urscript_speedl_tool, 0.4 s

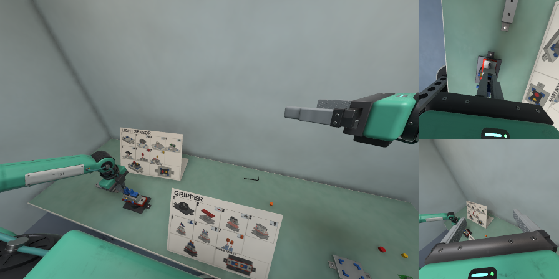R 201 130 256, -51 32 80, 86 11 51, 110. L -441 646 385, 0 100 0, 28 0 96, 9. Base. Head 15 40. Camera 1637, 0 64 77, 100 0 0

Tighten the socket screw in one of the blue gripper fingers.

speedl(in_tool([0.000, 0.000, 0.000, 0.00, 0.00, 0.00]), a=5) # right
rq_move(0) # right
speedl(in_tool([-0.004, 0.009, 0.000, 0.01, 0.00, 1.34]), a=5) # left
rq_move(255) # left
set_base([0.000, 0.000, 0.000])
set_head([0.00, 0.00])
